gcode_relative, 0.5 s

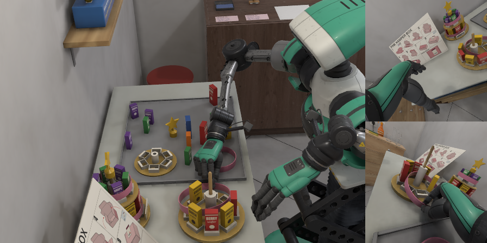R 442 30 26, 6 46 -89, 62 68 39, 0, tips 15 42 124, 18 53 126, 6 44 69, -9 40 61, -21 40 55. L 351 382 260, 0 0 -100, -100 0 0, 96, tips 15 12 123, 21 -106 124, 4 -106 125, -13 -107 122, -28 -104 102. Base. Camera 632 1090 1009, -8 -82 -57, -99 14 -6

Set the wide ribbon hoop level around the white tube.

T1 G91 G1 X0.0 Y-2.3 Z54.6
T1 M100 (middle) 0.0 0.1 -4.4
T1 M100 (ring) 0.0 0.9 -4.0
T1 M100 (little) -0.5 -0.1 -2.3
